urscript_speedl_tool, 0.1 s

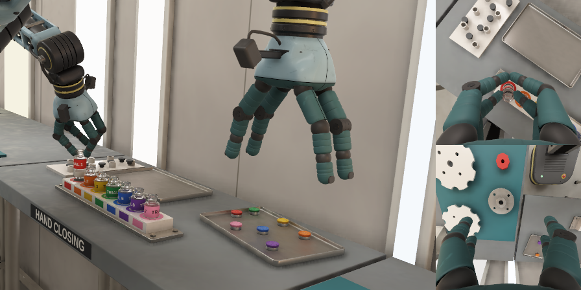R 85 118 597, 0 100 0, -70 0 71, 112, tips 19 -66 131, 19 66 131, -19 66 131, -19 -66 131. L -271 234 1139, 12 90 42, 96 0 -26, 0, tips 19 9 128, 19 -6 127, -19 -15 130, -19 15 130. Base. Camera 332, 1 18 98, 100 -7 0

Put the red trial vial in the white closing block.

speedl(in_tool([0.000, 0.000, 0.000, 0.00, 0.00, 0.00]), a=5) # right
rq_move(0) # right
set_thumb([0.000, 0.000, 0.000]) # right
set_index([0.000, 0.000, 0.000]) # right
set_middle([0.000, 0.000, 0.000]) # right
set_ring([0.000, 0.000, 0.000]) # right
speedl(in_tool([0.003, 0.006, 0.021, 0.00, 0.00, 0.00]), a=5) # left
rq_move(255) # left
set_thumb([0.000, 0.000, 0.000]) # left
set_index([0.000, 0.000, 0.000]) # left
set_middle([0.000, 0.000, 0.000]) # left
set_ring([0.000, 0.000, 0.000]) # left
set_base([0.000, 0.000, 0.00])
